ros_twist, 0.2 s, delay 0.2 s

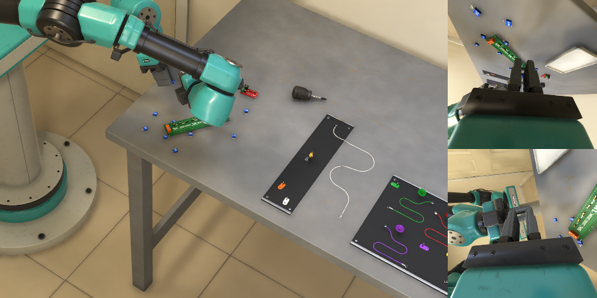R 670 29 130, -72 55 -42, 45 -10 -89, 15. L 601 33 91, 41 -1 -91, -22 97 -11, 8. Camera 1379 -1098 1416, -30 58 -75, 84 53 7

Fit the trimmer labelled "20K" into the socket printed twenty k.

right_twist: {linear: {x: -0.025, y: 0.013, z: -0.014}, angular: {x: 0.02, y: -0.01, z: 0.01}}
right_gripper: {position: 0.015}
left_twist: {linear: {x: -0.006, y: 0.001, z: 0.006}, angular: {x: 0.06, y: -0.03, z: -0.22}}
left_gripper: {position: 0.006}
